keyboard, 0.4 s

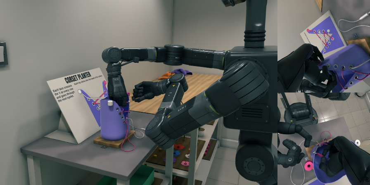R -73 342 1119, 1 88 48, 25 46 -85, 0, tips 18 36 106, 19 53 108, 7 44 68, -10 41 60, -22 40 54. L -25 329 1139, -88 32 -36, 35 -9 -93, 7, tips 18 -31 107, 18 -63 108, 6 -44 74, -10 -40 66, -21 -39 60. Base. Camera 500, 0 25 97, 100 -1 0

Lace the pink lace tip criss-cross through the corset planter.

R> d3 w1 L> a5 f4 s3
